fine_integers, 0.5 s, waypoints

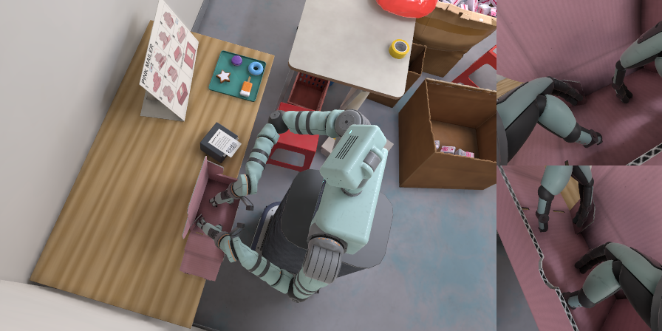R 411 76 816, -4 -2 -100, 89 46 -5, 46, tips 13 10 104, 17 68 105, 3 68 105. L 428 169 830, 15 -46 -87, -99 -6 -15, 59, tips 13 -3 105, 18 -73 106, 3 -75 106. Base. Camera 303 481 2380, 4 -36 -93, -94 -32 8
41108,7617,81629,-16241,-26568,650,4586,1283,979,10427,1746,6821,10534,348,6829,10512,42796,16897,82981,20267,-19872,6561,5927,1256,-256,10472,1788,-7349,10579,319,-7538,10566,0,0,0

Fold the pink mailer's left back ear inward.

41001,7479,80401,-16129,-26435,1157,5048,1242,901,10413,1948,7247,10624,282,7273,10676,42849,17295,83293,19832,-20377,7125,6062,1329,-323,10473,1785,-7502,10575,315,-7610,10468,6,-4,1
